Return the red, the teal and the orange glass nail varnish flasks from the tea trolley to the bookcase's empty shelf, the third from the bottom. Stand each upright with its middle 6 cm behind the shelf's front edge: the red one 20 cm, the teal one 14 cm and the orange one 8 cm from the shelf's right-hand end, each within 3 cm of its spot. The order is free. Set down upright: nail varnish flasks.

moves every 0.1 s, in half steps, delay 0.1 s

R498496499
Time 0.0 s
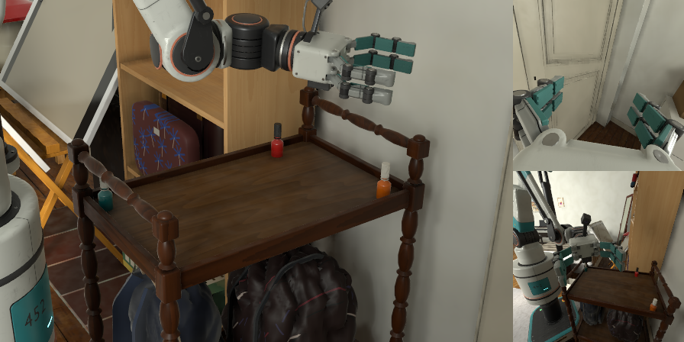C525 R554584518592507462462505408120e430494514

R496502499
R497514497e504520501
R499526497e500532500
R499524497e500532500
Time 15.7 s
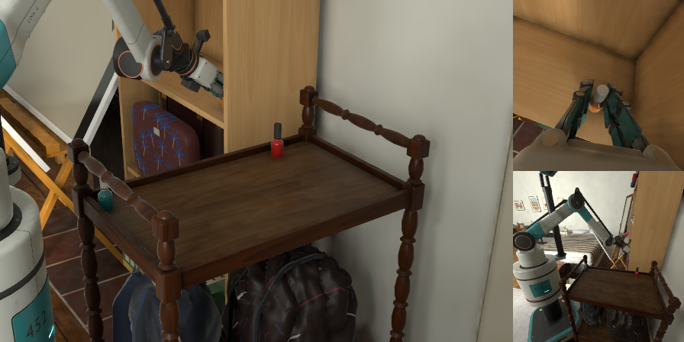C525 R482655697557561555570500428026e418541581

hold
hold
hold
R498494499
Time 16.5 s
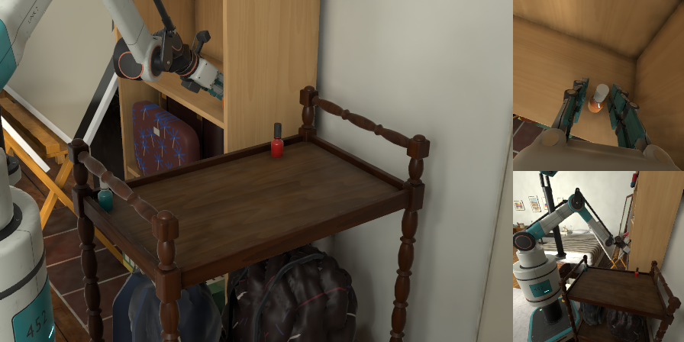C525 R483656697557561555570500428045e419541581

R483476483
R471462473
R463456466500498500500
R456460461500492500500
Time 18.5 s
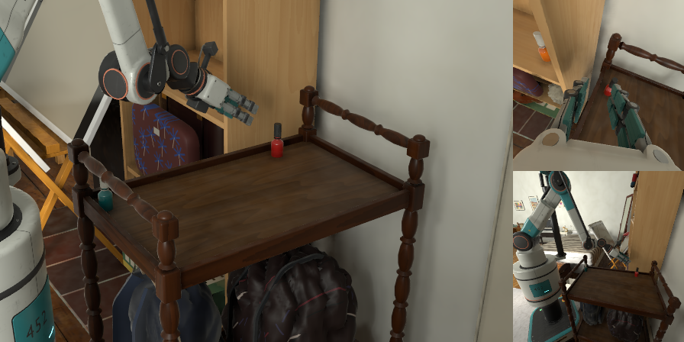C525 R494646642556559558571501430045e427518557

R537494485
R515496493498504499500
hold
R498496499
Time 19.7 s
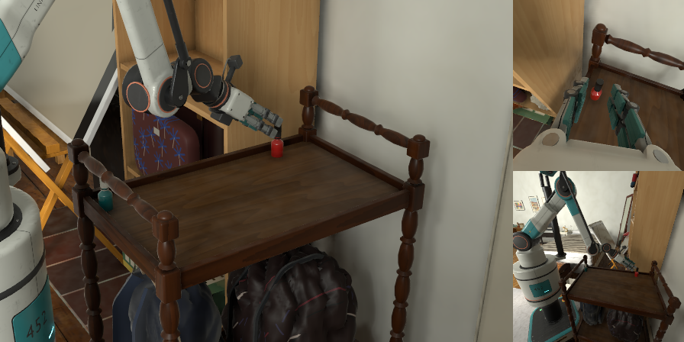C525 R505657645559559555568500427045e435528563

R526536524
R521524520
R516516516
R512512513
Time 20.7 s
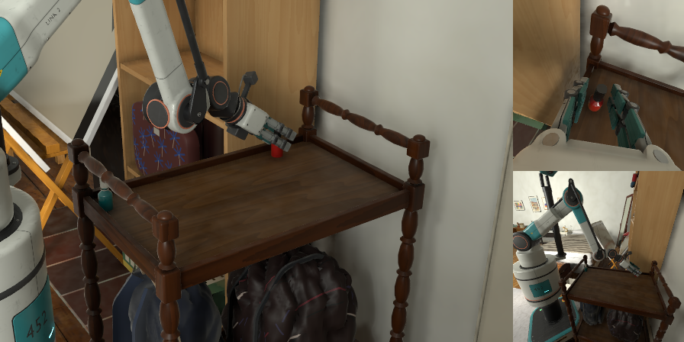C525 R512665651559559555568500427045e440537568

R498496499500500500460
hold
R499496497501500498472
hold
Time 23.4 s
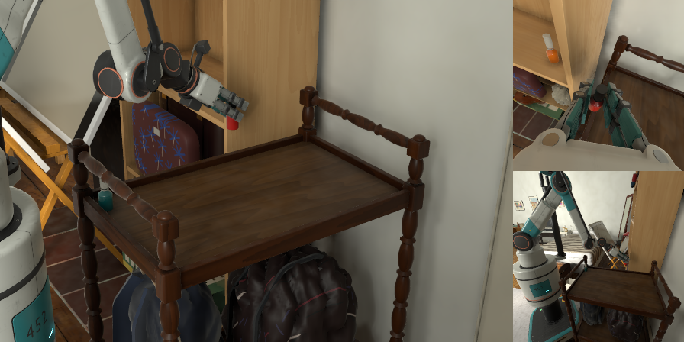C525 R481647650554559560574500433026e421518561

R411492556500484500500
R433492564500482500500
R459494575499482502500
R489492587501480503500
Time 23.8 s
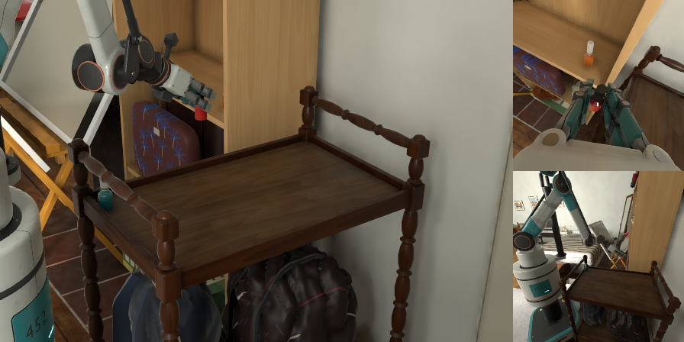C525 R466646664546559566582500443026e415519565

R507492596502480501500
R499492599503482499500
R482492600503486499500
R466490598502490501500
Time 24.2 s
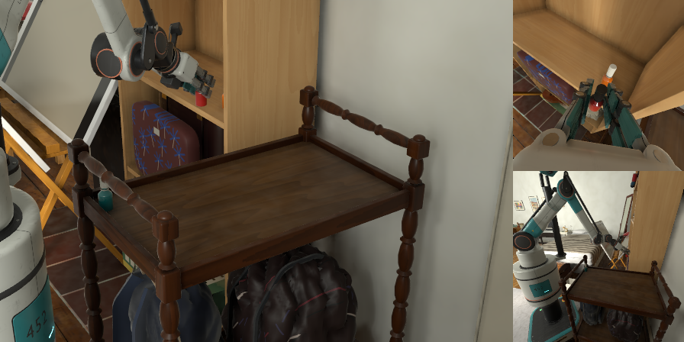C525 R465645686537559572589500454026e415525570

R460492596500492500500
R471496596501494498500
R487500593503496499500
R505508582
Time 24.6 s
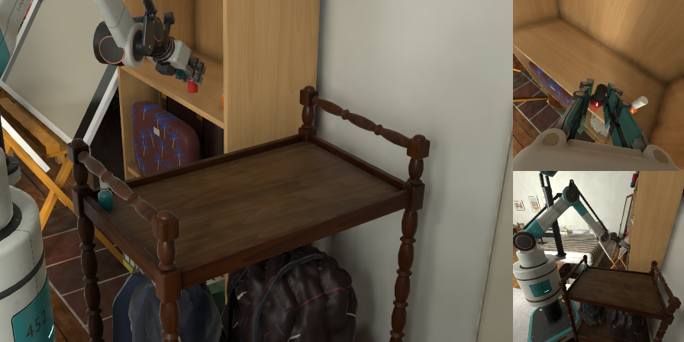C525 R459645707534559573591500457026e413533578

R521514567
R524522547
R517526529
R509524516
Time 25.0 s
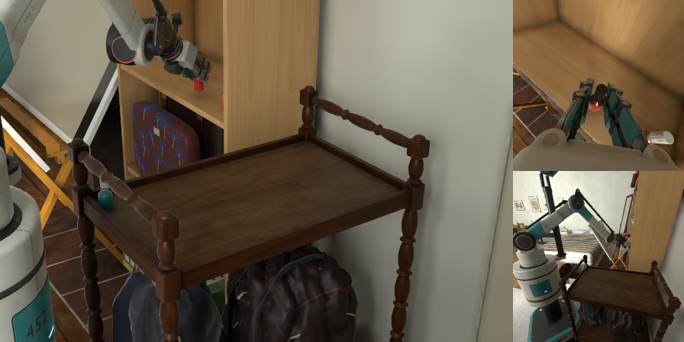C525 R463651719534559573591500458026e415543584

R504516506
R503506499
R501500498
hold
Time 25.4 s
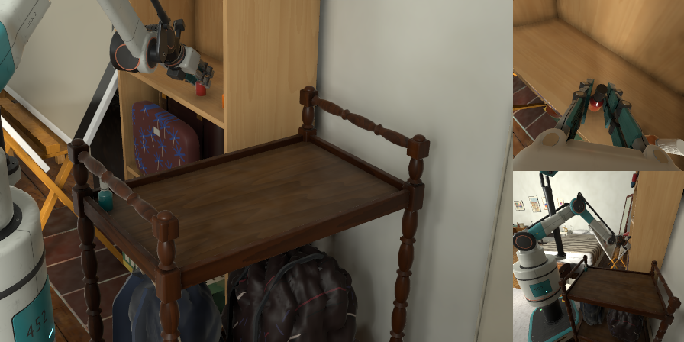C525 R463653720534559574591500458026e415546585

hold
R498500499500500500519
hold
hold
R501496498
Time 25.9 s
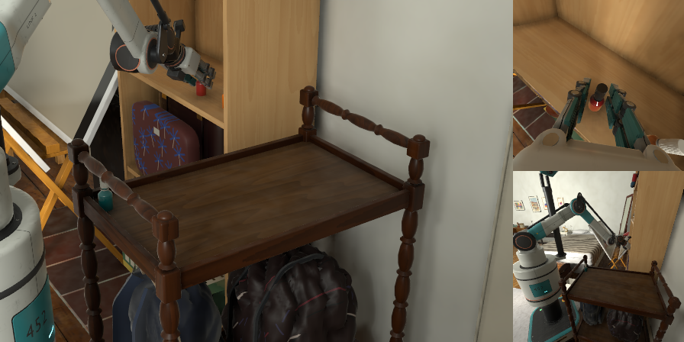C525 R463654720534559574591500458046e415546586

hold
hold
hold
hold
R493486489
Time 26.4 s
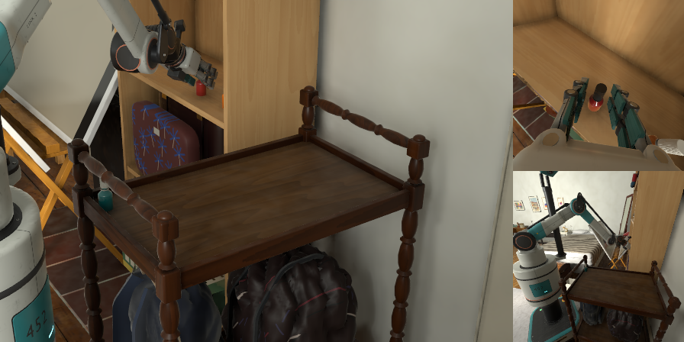C525 R464654720534559574591500458045e416546585

R487476476
R483464462
R482458449499502504500
R485460429496504511500
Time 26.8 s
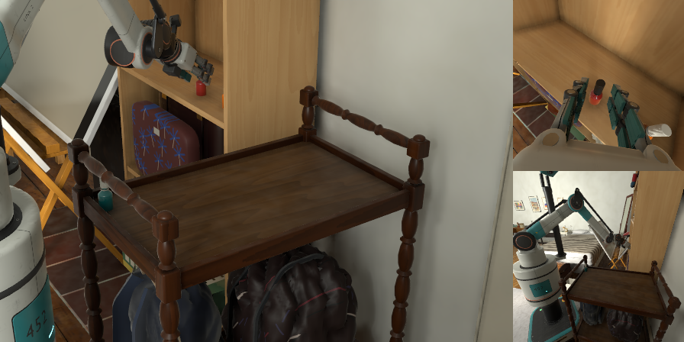C525 R461647712534559573590501457045e414537580

R489468411492508516500
R498482402490512524500
R505496400488514530500
R509506401485514531500
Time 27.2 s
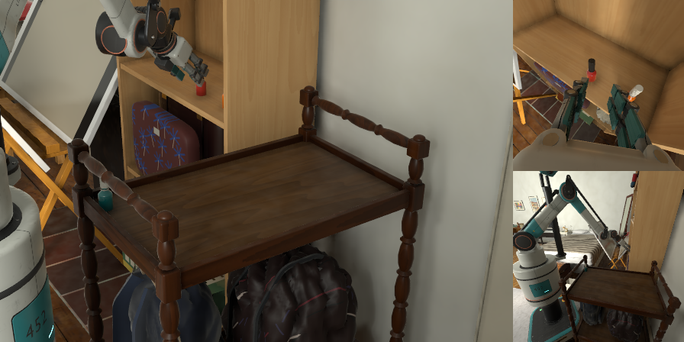C525 R460643692528569566585514450045e414523569

R508510405485512531500
R501512405482512532500
R495512405479510531500
R487512404476508527500
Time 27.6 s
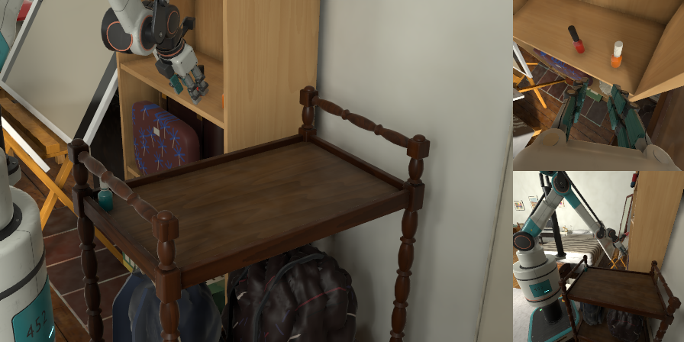C525 R460646671516582555576526440045e417516560

R480512404472508524500
R474512404469506523500
R472510405467504520500
R473510406467504520500
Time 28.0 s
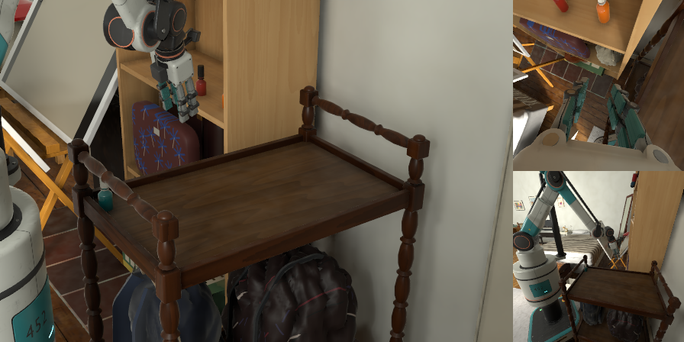C525 R455649650503593536568525431045e417512554

R473510406467504520500
R473508406466502520500
R473506406466504520500
R474506404466504520500
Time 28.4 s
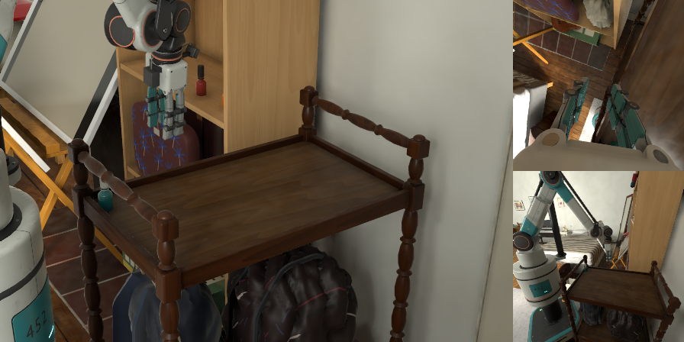C525 R449651629489599513563517424045e418510551

R475506402467504520500
R477504401467504520500
R477502403466504518500
R477502409469504517500
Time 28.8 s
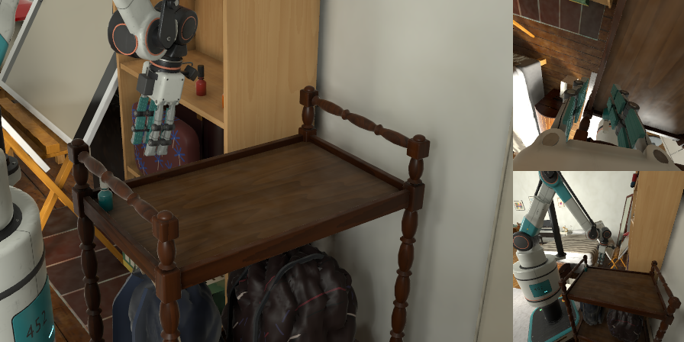C525 R444653608475596491558508419045e420510549

R479502421473504516500
R484500442479504512500
R492498463485502507500
R496498482
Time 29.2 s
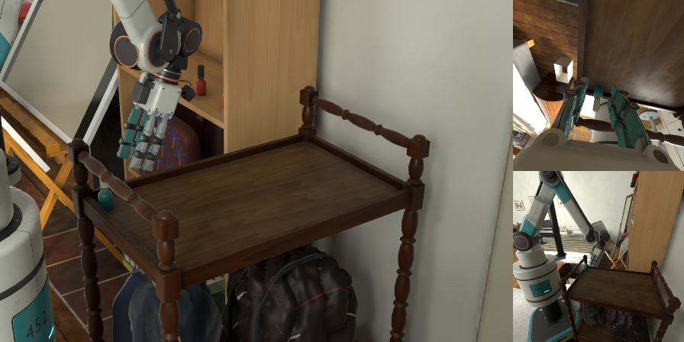C525 R440653595466591478556501417045e423511549

hold
hold
R498498499
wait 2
R492506493
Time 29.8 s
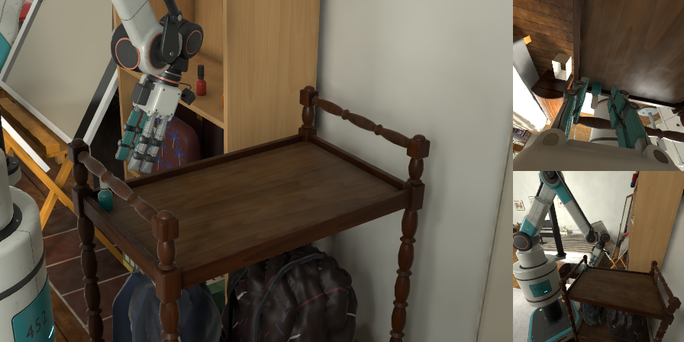C525 R440653595465591476556500417045e423511550

R485514488
R476526483
R468536476
R470538477
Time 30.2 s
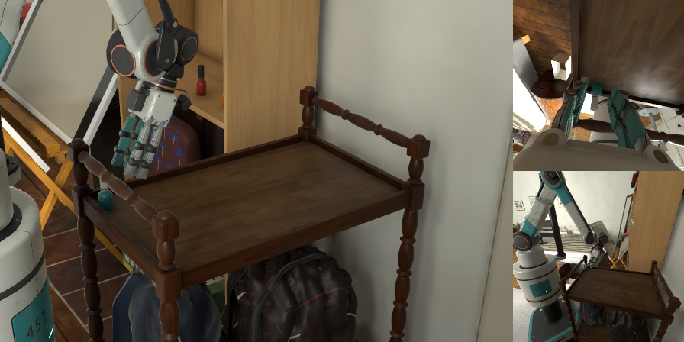C525 R436658592465591476556500417045e424513553

R472532482
R477526486
R483522488
R487518489
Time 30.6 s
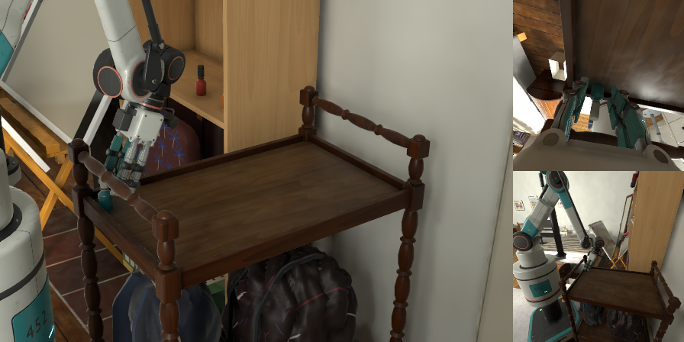C525 R431666588465591476556500417045e425517557

R488514492
R491506495
hold
hold
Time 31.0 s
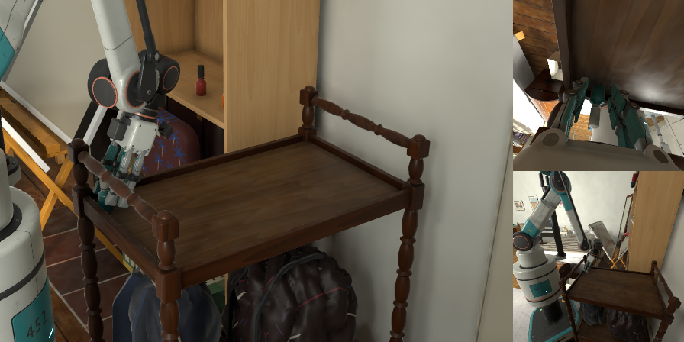C525 R429669587465591476556500417045e425518558

hold
R498498499500500500460
R498498499500500500460
R499498497500500500460
R499498497500500500460
R498498499500500500473
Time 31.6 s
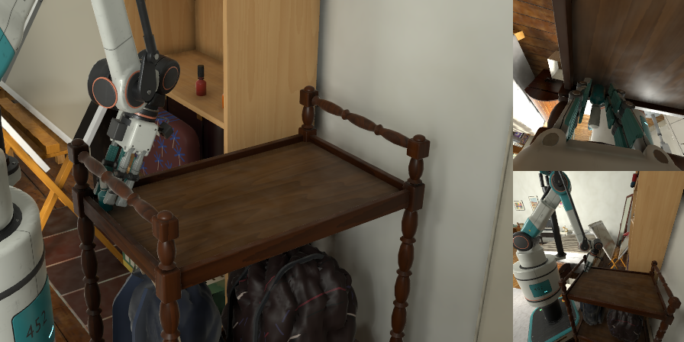C525 R429669587465591476556500417027e425518558

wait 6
R498500499
hold
hold
R505490504
R512478508
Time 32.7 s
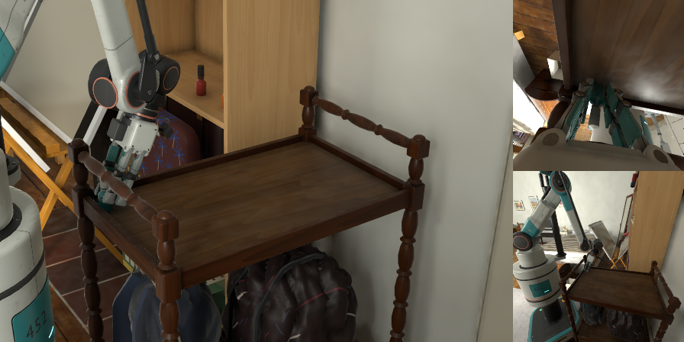C525 R430668587465591476556500417027e425518558

R521464514
R529454521
R533444522
R531442521
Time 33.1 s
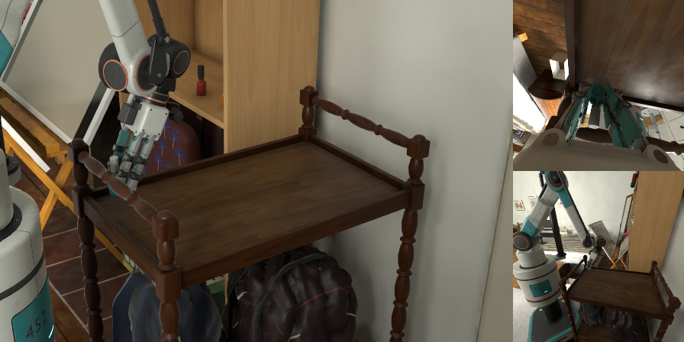C525 R436659592465591476556500417027e424513553

R521452514
R510468508
R504482501
hold
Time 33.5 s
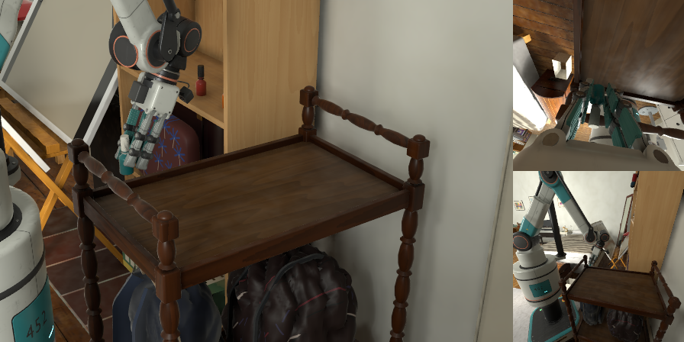C525 R440652594465591476556500417027e422510548

hold
hold
R501498504500506500500
R502498511500512500500
R505498521500520500500
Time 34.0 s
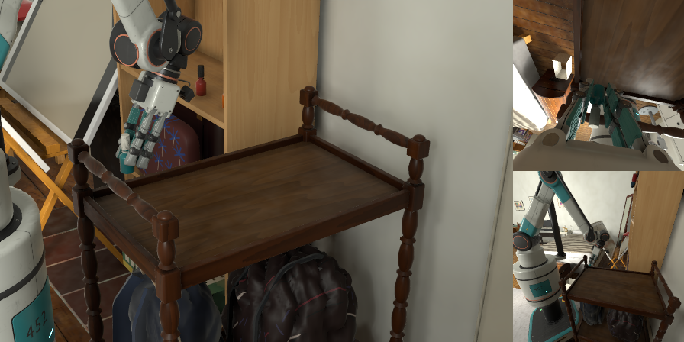C525 R440652595464591477553500415027e423510549

R507496528500528500500
R512496534500534500500
R513498536502536501500
R512498538503538499500
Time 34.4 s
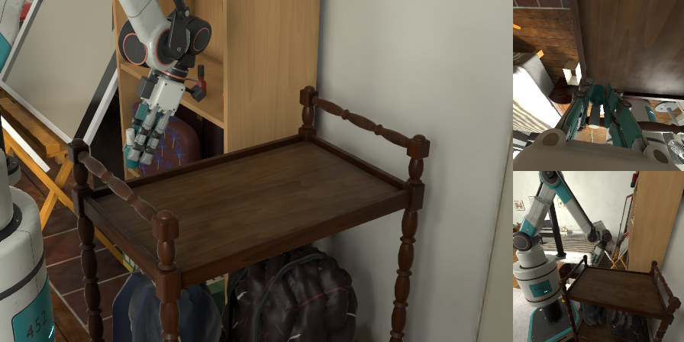C525 R442652601460590485533499406027e425512549

R512498538501538498500
R512496538500538500500
R515496537502538501500
R515498537503538499500
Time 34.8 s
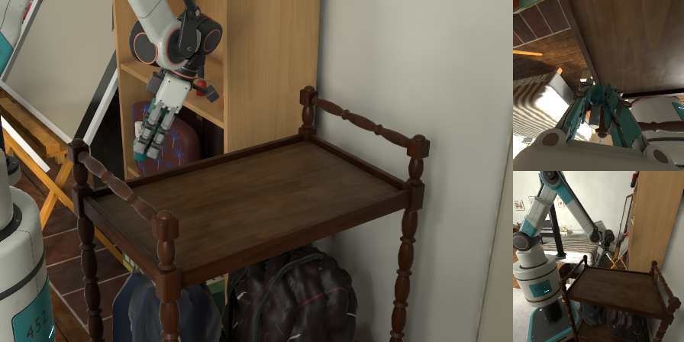C525 R446652610458590497505499400027e427513549

R514498539501538498500
R514498539500538500500
R513496536500538500500
R513496536500538500500
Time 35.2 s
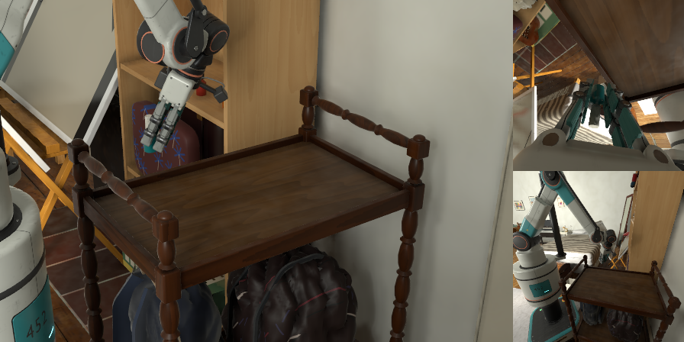C525 R449652619459591510476499403027e428514550

R512496538503538499500
R514498539503538499500
R515496537500538500500
R515496537500538500500
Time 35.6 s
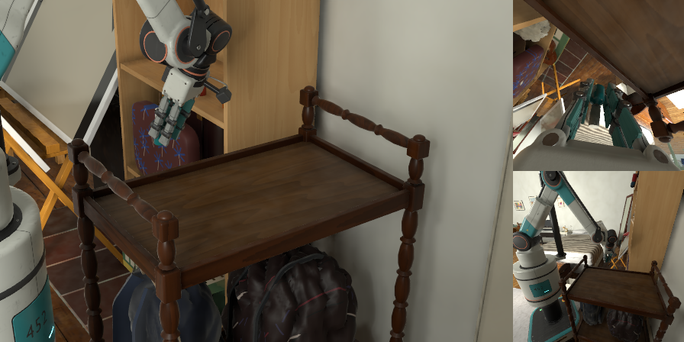C525 R453652628463591521449499414027e429514551

R514498539501538498500
R514498539501538498500
R515496537503540499500
R515496537503538499500
